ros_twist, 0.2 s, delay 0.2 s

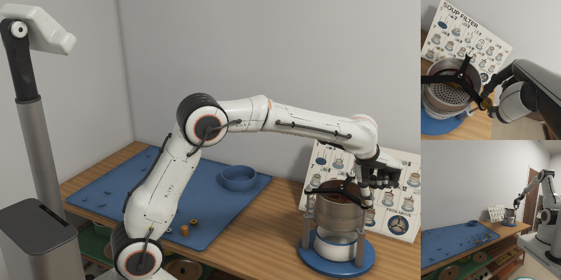R 697 -263 277, 0 0 -100, 100 1 0, 0, tips 4 51 176, 39 78 178, 9 64 99, -14 59 89, -31 58 80. Base. Camera -442 -795 1036, 63 65 -42, 71 -71 -4

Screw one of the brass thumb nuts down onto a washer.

twist: {linear: {x: 0.000, y: 0.000, z: 0.000}, angular: {x: 0.00, y: 0.00, z: 0.00}}
gripper: {position: 0.000}
thumb: {thumb_x: 0.006, thumb_y: -0.005, thumb_z: -0.004}
index: {index_x: -0.011, index_y: 0.008, index_z: -0.001}
middle: {middle_x: 0.000, middle_y: 0.000, middle_z: 0.000}
ring: {ring_x: 0.000, ring_y: 0.000, ring_z: 0.000}
little: {little_x: 0.000, little_y: 0.000, little_z: 0.000}
cmd_vel: {linear: {x: 0.000, y: 0.000}, angular: {z: 0.00}}
